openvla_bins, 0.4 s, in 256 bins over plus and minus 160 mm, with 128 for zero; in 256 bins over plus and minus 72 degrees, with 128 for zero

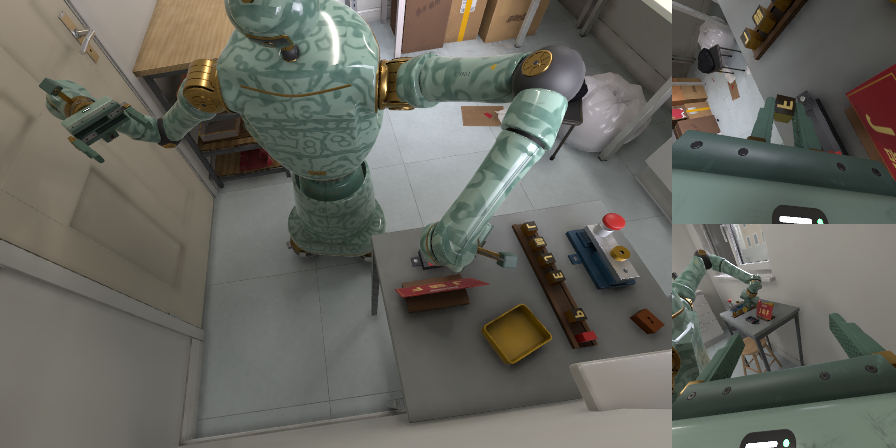R -453 -180 658, 81 51 -30, -59 70 -41, 110. L 314 42 692, 60 4 80, -45 85 29, 23. Base. Camera 732, -9 -50 -86

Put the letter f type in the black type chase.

128 128 128 128 128 128 255 97 126 128 85 145 92 31 128 128 128
